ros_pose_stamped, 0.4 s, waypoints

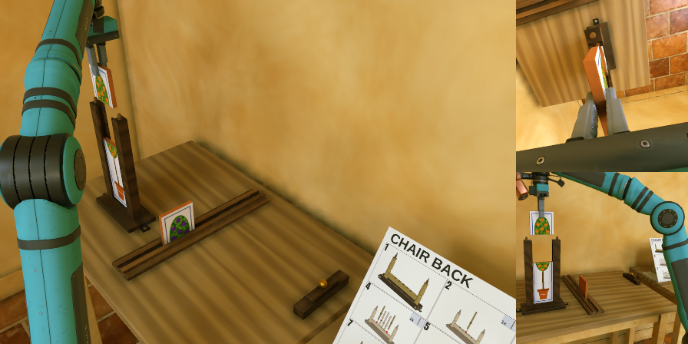R 435 635 443, 0 0 -100, -100 -9 0, 12. Camera 56 -557 911, 49 68 -55, 81 -59 0
pose: {position: {x: 0.4355, y: 0.6351, z: 0.4428}, orientation: {x: 0.738, y: -0.674, z: 0.003, w: 0.001}}
gripper: {position: 0.0116}

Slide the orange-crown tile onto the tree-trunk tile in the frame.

pose: {position: {x: 0.4362, y: 0.6341, z: 0.3778}, orientation: {x: 0.739, y: -0.674, z: 0.003, w: 0.001}}
gripper: {position: 0.0001}
